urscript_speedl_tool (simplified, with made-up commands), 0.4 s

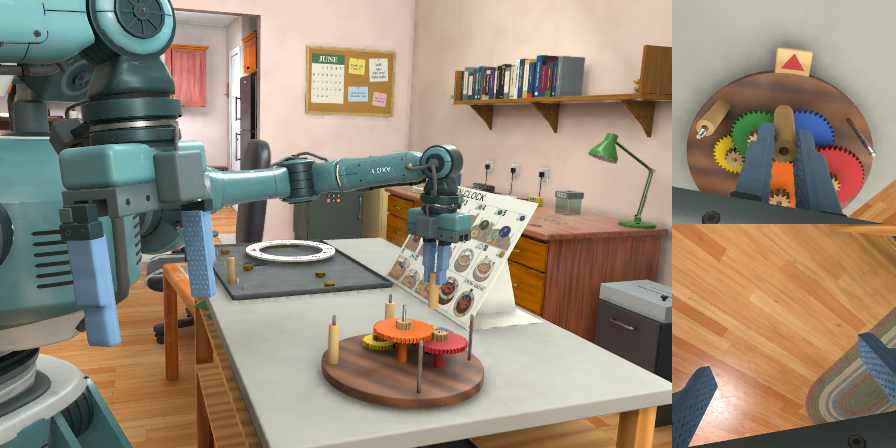R -132 142 432, 12 99 -4, 35 0 94, 110. L 189 277 1040, 0 100 0, 70 0 -71, 16. Base. Camera 424, 0 17 98, 100 -3 0

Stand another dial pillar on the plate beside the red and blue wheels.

right: speedl(in_tool([0.000, 0.000, 0.000, 0.00, 0.00, 0.00]), a=5)
right: rq_move(0)
left: speedl(in_tool([-0.008, 0.054, -0.025, 0.00, 0.00, 0.00]), a=5)
left: rq_move(255)
set_base([0.000, 0.000, 0.000])
